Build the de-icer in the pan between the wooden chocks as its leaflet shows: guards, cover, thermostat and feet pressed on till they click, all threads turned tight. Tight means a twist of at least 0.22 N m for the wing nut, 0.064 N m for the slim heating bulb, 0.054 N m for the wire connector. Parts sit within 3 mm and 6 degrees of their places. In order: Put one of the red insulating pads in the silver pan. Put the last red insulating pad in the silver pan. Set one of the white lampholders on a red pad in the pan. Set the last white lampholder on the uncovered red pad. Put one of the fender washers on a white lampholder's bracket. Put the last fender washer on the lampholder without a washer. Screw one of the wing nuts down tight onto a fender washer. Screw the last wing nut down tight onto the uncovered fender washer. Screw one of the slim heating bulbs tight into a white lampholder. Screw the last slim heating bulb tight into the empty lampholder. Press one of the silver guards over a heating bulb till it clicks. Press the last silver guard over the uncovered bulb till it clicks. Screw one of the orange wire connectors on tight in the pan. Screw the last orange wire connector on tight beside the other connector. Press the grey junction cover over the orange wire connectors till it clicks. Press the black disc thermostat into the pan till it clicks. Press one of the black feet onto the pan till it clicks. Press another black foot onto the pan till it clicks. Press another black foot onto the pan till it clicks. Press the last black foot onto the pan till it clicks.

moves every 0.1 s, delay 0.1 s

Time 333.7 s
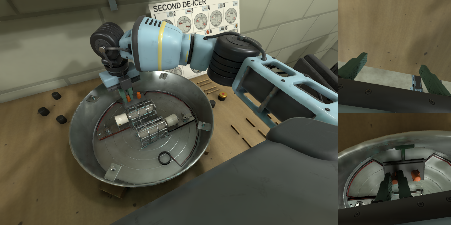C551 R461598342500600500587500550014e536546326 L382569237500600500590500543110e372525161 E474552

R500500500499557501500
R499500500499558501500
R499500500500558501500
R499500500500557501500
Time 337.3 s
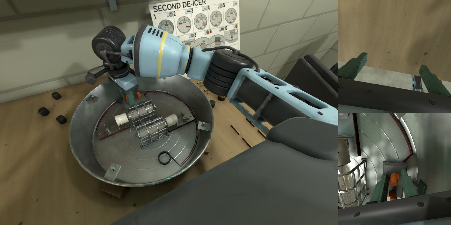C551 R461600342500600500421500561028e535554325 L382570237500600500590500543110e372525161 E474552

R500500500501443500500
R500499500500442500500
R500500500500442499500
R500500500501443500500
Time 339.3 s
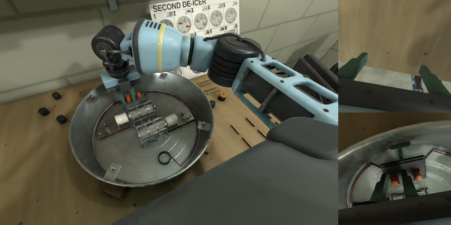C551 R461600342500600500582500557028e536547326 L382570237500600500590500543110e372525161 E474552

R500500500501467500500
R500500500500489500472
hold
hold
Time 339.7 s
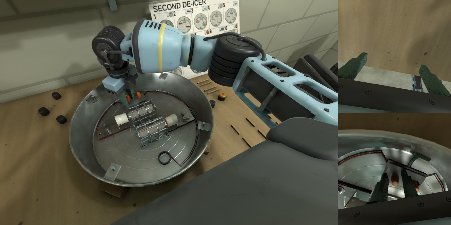C551 R461600342500600500544500590028e537547326 L382570237500600500590500543110e372525161 E474552

hold
hold
hold
R500500500500504500500
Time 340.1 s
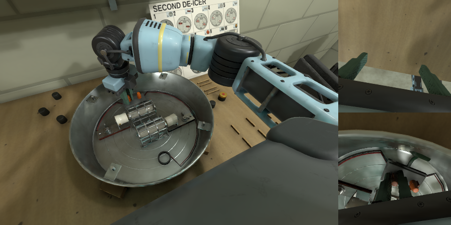C551 R461600342500600500544500590014e536547326 L382570237500600500590500543110e372525161 E474552

R500501500500524500500
R500501500500546500500
R500501500500556500500
R500501500500557500500
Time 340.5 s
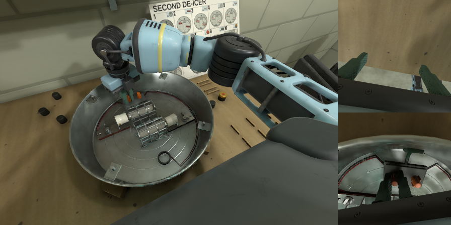C551 R461600342500600500573500568014e536547326 L382570237500600500590500543110e372525161 E474552

R500501500500557501500
R500501500499558501500
R500501500499558501500
R500501500500558500500
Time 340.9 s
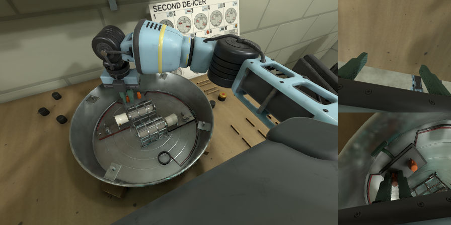C551 R461600342500600500599500487014e536548326 L382570237500600500590500543110e372525161 E474552

R499501500500558500500
R499501500500557501500
R499501500500557502500
R499501500500558501500
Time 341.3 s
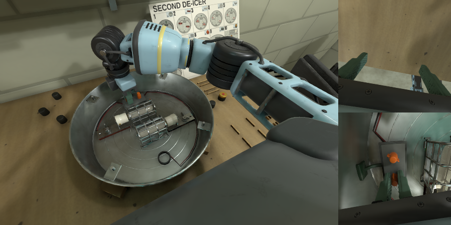C551 R461600342501600500553500415014e536549326 L382570237500600501590500543110e372525161 E474552

R499501500500558501500
R499501500500557501500
R499501501500557501500
R499501501500558501500
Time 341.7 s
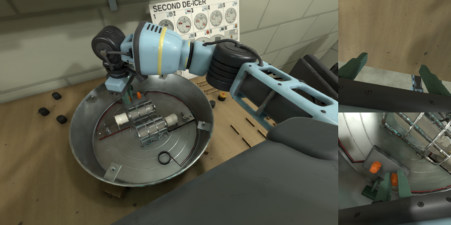C551 R461600342501600500468500405014e536551326 L382570237500600500590500543110e372525161 E474552

R499501501500558501500
R499500501500557501500
R499500501500558501500
R499500501500558501500
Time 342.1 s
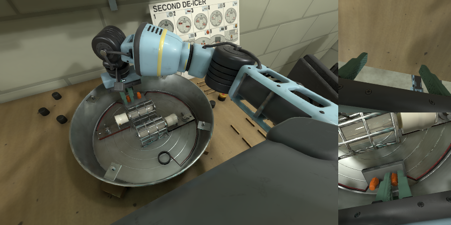C551 R461600342500600500406500465014e536552326 L382570237500600501590500543110e372525161 E474552

R500501501500558500500
R500501501500558500500
R500501501500558501500e501500501
R500501501500557501500
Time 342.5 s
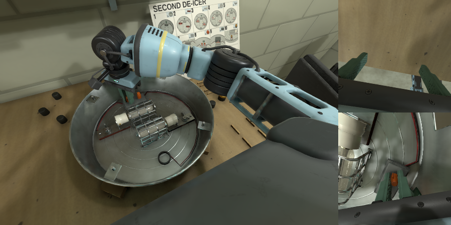C551 R461600342500600500414500550014e535554325 L382570237500600501590500543110e372525161 E474552

R500501501500557500500
R500501501500554500500
R500501501500533500500
R501501501500511500500
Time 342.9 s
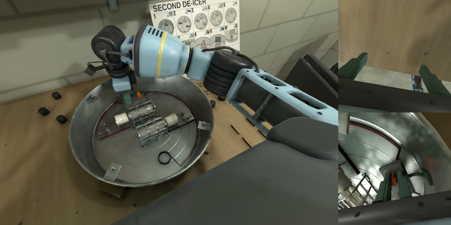C551 R461600342500600500482500598014e535555325 L382569237500600501590500543110e372525161 E474552

hold
hold
R500500501501500500514
hold
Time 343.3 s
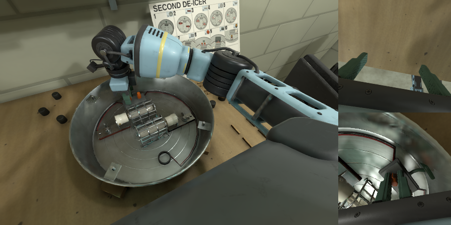C551 R461600342500600500491500600014e535555325 L382569237500600501590500543110e372525161 E474552

R500500500
hold
R500500500500496500500
R500500500500476500500
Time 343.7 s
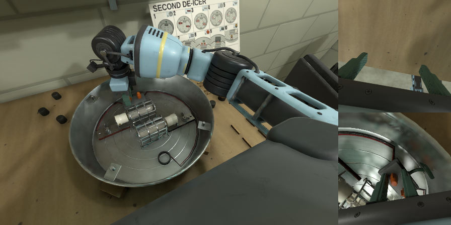C551 R461600342500600501492499600028e535555325 L382569237500600500590500543110e372525161 E474552

R500500500500454500500
R500500500500444499500
R500500500500443499500
R500500500500443500500
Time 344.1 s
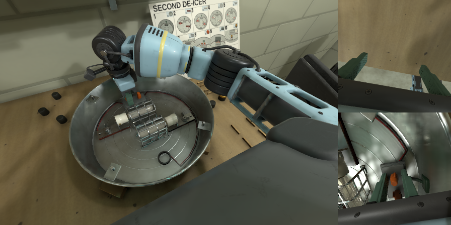C551 R461600342500600500438500578028e536554325 L382569237500600500590500543110e372525161 E474552

R500500500500442500500
R500500500501442500500
R499500500501443500500
R500500500500443500500
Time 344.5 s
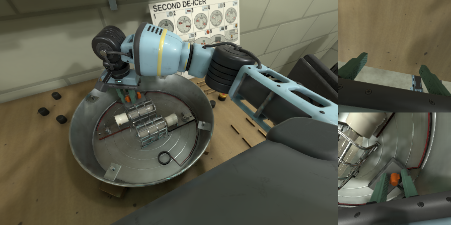C551 R461600342500600500400500502028e536552325 L382569237500600500590500543110e372525161 E474552

R500500500500442500500
R500500500501442500500
R500500500501443500500
R500500500500443499500
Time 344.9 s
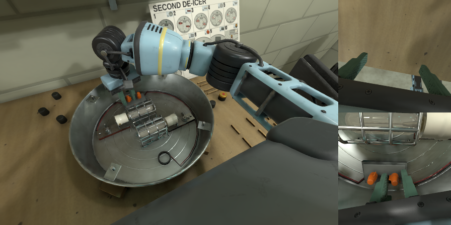C551 R461600342500600500435500424028e536550326 L382569237500600500590500543110e372525161 E474552

R500500500500442499500
R500500500500442500500
R500500500500443500500
R500500500501443500500
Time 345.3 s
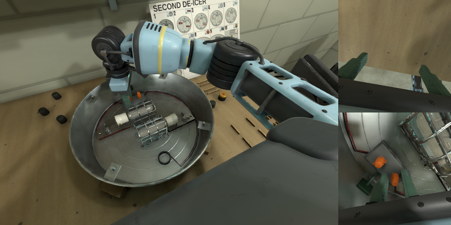C551 R461600342500600500517500402028e536549326 L382569237500600500590500543110e372525161 E474552

R500500500501443500500
R500500500500443499500
R500500500500442499500
R500500500500442500500
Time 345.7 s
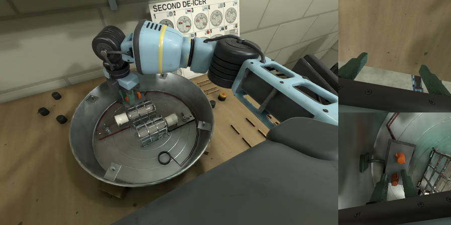C551 R461600342500600500587500450028e536548326 L382569237500600500590500543110e372525161 E474552

R500500500500443500500
R500500500501443500500
R500500500501442500500
R500500500500442499500
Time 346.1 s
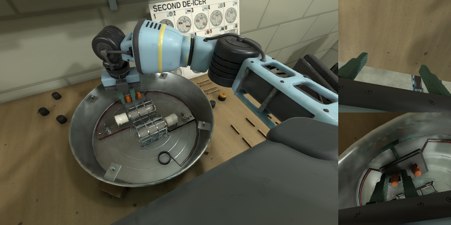C551 R461600342500600500594500535028e537547326 L382569237500600500590500543110e372525161 E474552

R500500500500447499500
R500500500500467500500
R500500500500489500472
hold
